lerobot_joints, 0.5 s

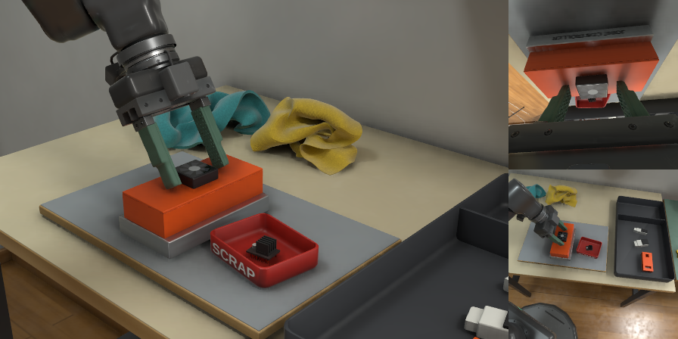R joints -31 36 110 -45 48 131, 487 64 87, 22 -47 -85, 91 42 0, 64. Torso joints 418. Camera 270 -677 431, 33 85 -41, 93 -37 0
{"j1.pos": -30.6, "j2.pos": 35.6, "j3.pos": 110.0, "j4.pos": -45.0, "j5.pos": 47.5, "j6.pos": 130.7, "grip.pos": 58, "t1.pos": 418.2}

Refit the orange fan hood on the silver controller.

{"j1.pos": -31.4, "j2.pos": 31.4, "j3.pos": 110.0, "j4.pos": -42.1, "j5.pos": 50.9, "j6.pos": 127.3, "grip.pos": 58, "t1.pos": 418.2}
